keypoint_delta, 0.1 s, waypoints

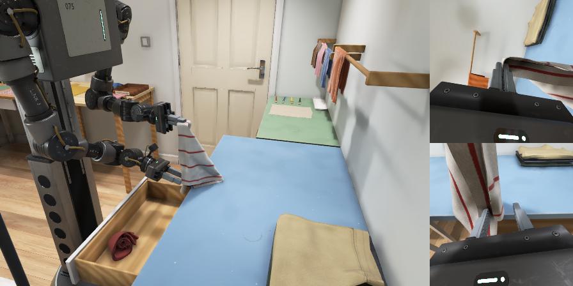R -128 565 890, 92 30 -25, -20 -20 -96, 47. L -115 351 929, 82 -3 -57, 3 100 -1, 2. Base. Camera 1410, 0 42 91, 100 0 0

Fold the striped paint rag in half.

R503500492499500483489500485 L493502481502496502502504502 B499500499
